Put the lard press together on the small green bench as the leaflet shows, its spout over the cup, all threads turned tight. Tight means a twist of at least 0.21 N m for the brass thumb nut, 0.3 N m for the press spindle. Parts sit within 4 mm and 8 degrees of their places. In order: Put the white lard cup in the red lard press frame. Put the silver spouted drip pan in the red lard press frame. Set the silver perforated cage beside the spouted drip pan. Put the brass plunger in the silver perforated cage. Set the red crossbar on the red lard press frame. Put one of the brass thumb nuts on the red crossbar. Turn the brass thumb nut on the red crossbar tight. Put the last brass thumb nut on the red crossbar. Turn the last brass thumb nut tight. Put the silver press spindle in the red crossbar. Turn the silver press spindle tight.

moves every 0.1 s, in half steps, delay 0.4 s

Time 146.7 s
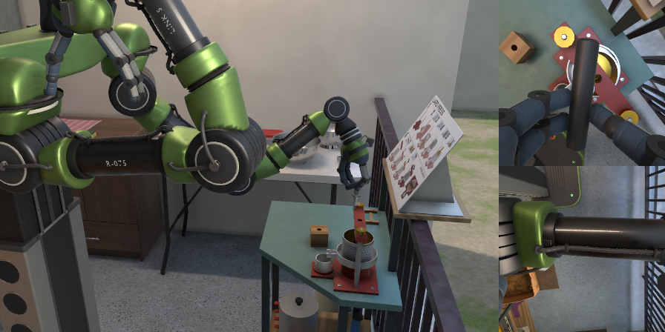C522 R440541439500600500598500481126t500425646i512574647m488574647e491563424 L580653579509599512563504422011t500513645i512484646m488485646e489640572

hold
hold
hold
hold
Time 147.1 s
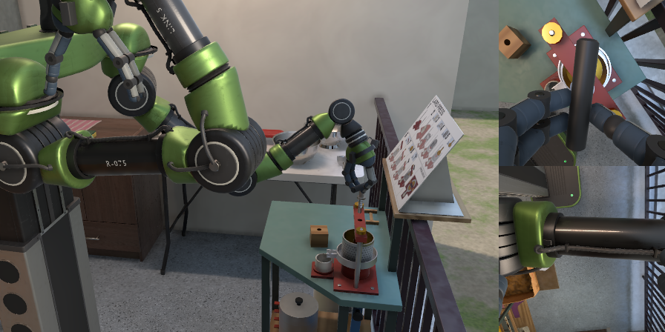C522 R439541439500600500598500481126t500425646i512574647m488574647e491563424 L581653577509599513565504424011t500513645i512484646m488485646e489639571

L498504499501500498500
L498512499504500495500t500480490i500520491m500518492
L498524499
L498530499
L498532499
L497532498
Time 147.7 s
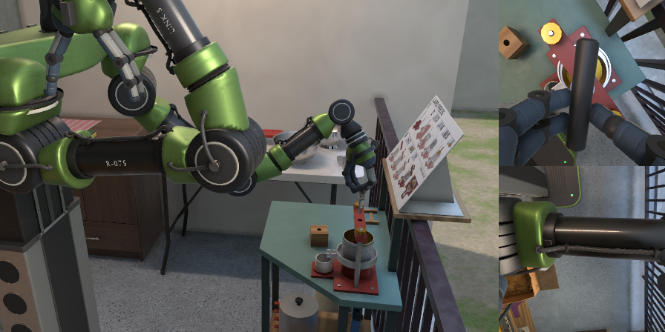C522 R440541439500600500598500481126t500425646i512574647m488574647e491563424 L581654577510599513565504424011t500513645i512484646m488485646e489640571

L497530498
L496528499
L497524500
L497518500
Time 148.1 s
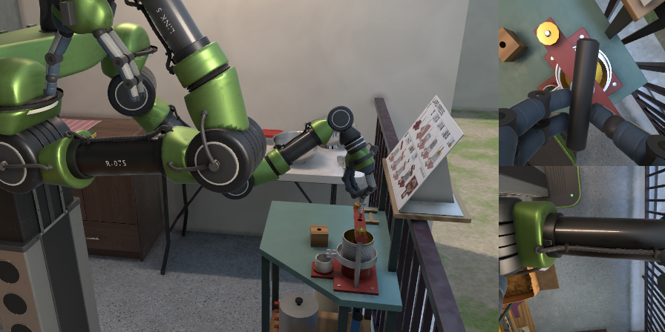C522 R440541439500600500598500481126t500425646i512574647m488574647e491563424 L581659576511598514565504424011t500513645i512485646m488485646e487642570

hold
hold
hold
hold
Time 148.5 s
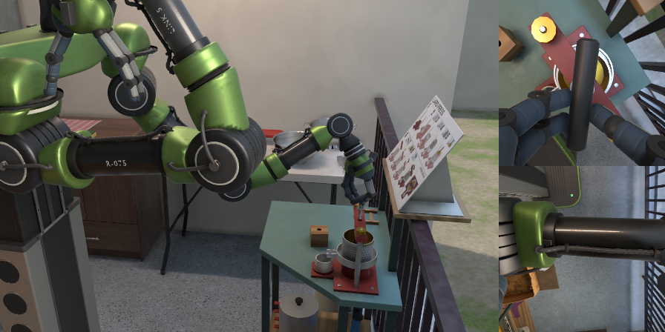C522 R440541439500600500598500481126t500425646i512574647m488574647e491563424 L581664576511598514565504424011t500513645i512485646m488485646e485643570

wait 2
L498500499t500490496i500510496m500510497
Lt500501500i500501500m500501500
Lt500501500i500499500m500499500
Lt500502500i500498500m500497500
Lt500503500i500497500m500497500
Lt500507500i500495500m500494500
Li500495500m500496500
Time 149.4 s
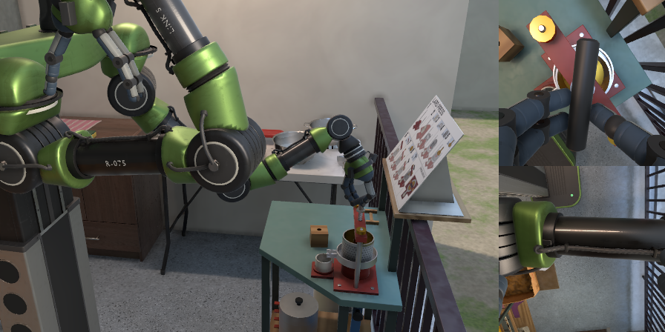C522 R439541439500600500598500481126t500425646i512574647m488574647e491563424 L581664576511598514565504424014t500515645i512483647m488483647e485644570

Lt500505501i500498500
hold
hold
L497498500t500501500
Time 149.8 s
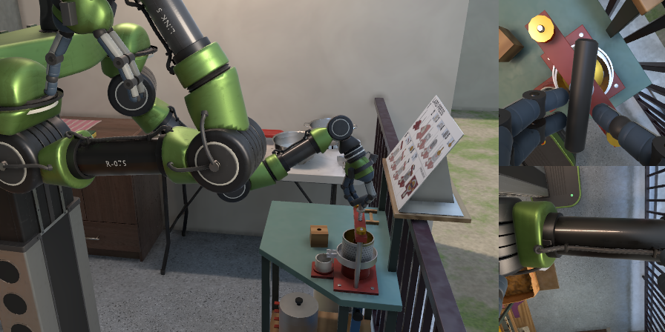C522 R440541439500600500598500481126t500425646i512574647m488574647e491563424 L581665576511598514565504424025t500520645i512479647m488479647e485644570

hold
L497490500496500502500
L499476502488500509500
L499462502481500515500
L500456503475500519500
L499460504478500516500
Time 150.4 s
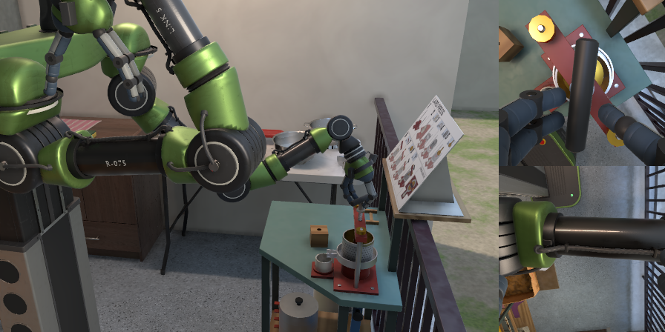C522 R440541439500600500598500481126t500425646i512574647m488574647e491563424 L581664576511598514565504424028t500523646i512478647m488478647e485644570

L498472503
L497484500494500505500
hold
hold
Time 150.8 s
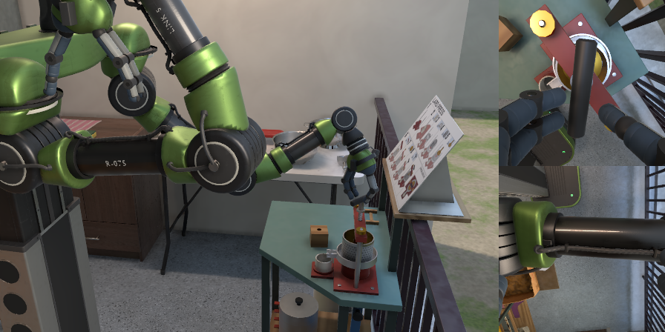C522 R440541439500600500598500481126t500425646i512574647m488574647e491563424 L581659577502600503564501424028t500523646i512478647m488478647e491638573

hold
L493498520t500495500i500505500m500505500
L490500540
L486500558t500495500i500505500m500505500
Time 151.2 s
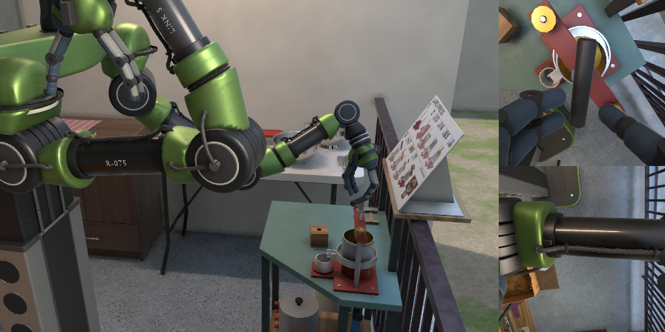C522 R439541439500600500598500481126t500425646i512574647m488574647e491563424 L581657577500600500564500423028t500523646i512478647m488478647e492636574

L484500561t500495500i500505500m500505500
L488510546t500495500i500505500m500505500
L491520526t500495500i500505500m500505500
L494532508t500495500i500506500m500506500
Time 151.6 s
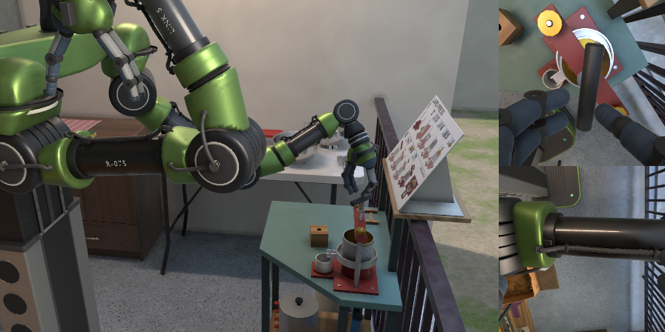C522 R440541439500600500598500481126t500425646i512574647m488574647e491563424 L580657581500600500564500423019t500519646i512482647m488482647e491636576

L502534501t500495500i500506500m500506500
L532528504t500495500i500506500m500506500
L566518505t500495500i500506500m500506500
L584508478t500498499i500502499m500502499
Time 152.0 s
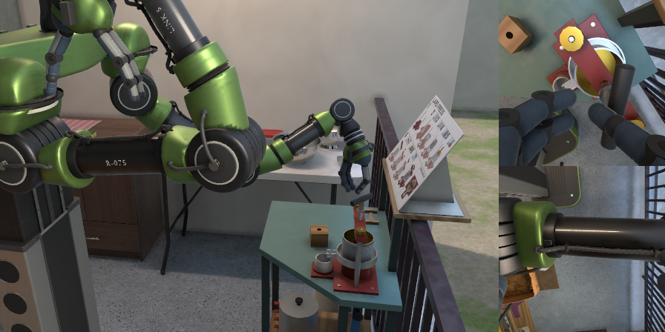C522 R439541439500600500598500481126t500425646i512574647m488574647e491563424 L579660587500600500564500423008t500513646i512488647m488488647e490637579

L578504444t500495497i500506497m500506497
L540504410t500490495i500510495m500510495
L497502395t500487494i500513495m500513495
L444502412i500512495
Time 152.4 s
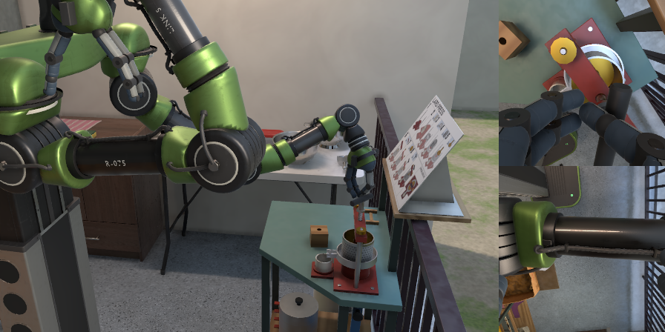C522 R439541439500600500598500481126t500425646i512574647m488574647e491563424 L587664587500600500564500424000t500505644i512494647m488494647e495631579

L406500441t500490495
L390508497
L401508545m500509495
L444510588t500489494
